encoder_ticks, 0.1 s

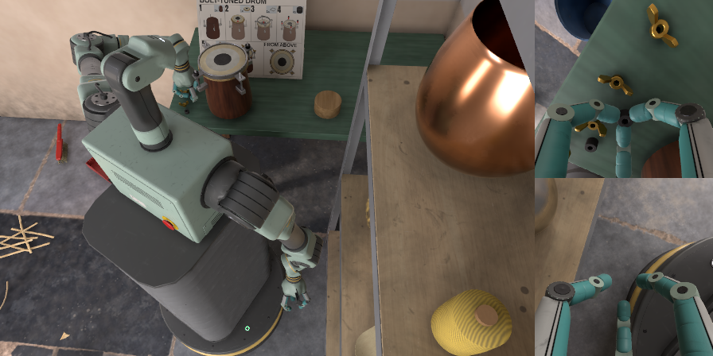R joints 17 19 -108 38 -134 47 117, 88 -314 333, -34 -25 -91, -28 95 -15, 36, tips 0 -26 146, 22 13 147, -22 13 147. L joints 73 64 -94 97 -125 84 17, 452 408 772, 0 0 -100, 99 12 0, 14, tips 0 16 132, 12 -7 131, -12 -7 132. Torso joints 338. Base. Camera -224 -478 1839, 42 33 -85, 56 -83 -4
2239,2268,815,2484,521,2578,3374,36,0,-26,146,22,13,147,-22,13,147,2874,2777,977,3149,629,3009,2242,14,0,16,132,12,-7,131,-12,-7,132,338,0,0,2048

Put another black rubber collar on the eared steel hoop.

2239,2268,815,2484,521,2578,3374,36,0,-26,147,23,13,147,-22,13,147,2879,2780,977,3151,630,3016,2238,0,0,14,131,10,-6,130,-10,-6,130,338,0,0,2048
